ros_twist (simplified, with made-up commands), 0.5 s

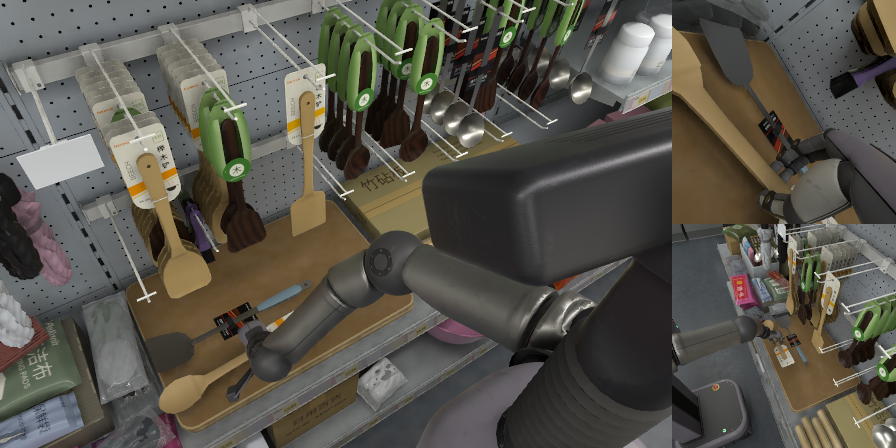R 510 85 65, 10 -13 -99, 99 1 10, 17, tips 13 24 104, 20 53 105, 5 53 105, -9 36 47. Camera 36 216 1014, 54 -36 -76, -53 -85 2

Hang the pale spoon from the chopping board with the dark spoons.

twist: {linear: {x: 0.000, y: -0.024, z: 0.082}, angular: {x: -0.39, y: -0.56, z: 0.16}}
gripper: {position: 0.002}
thumb: {thumb_x: 0.002, thumb_y: 0.018, thumb_z: -0.012}
index: {index_x: -0.001, index_y: -0.012, index_z: -0.004}
middle: {middle_x: -0.001, middle_y: -0.011, middle_z: -0.005}
ring: {ring_x: 0.000, ring_y: 0.000, ring_z: 0.000}
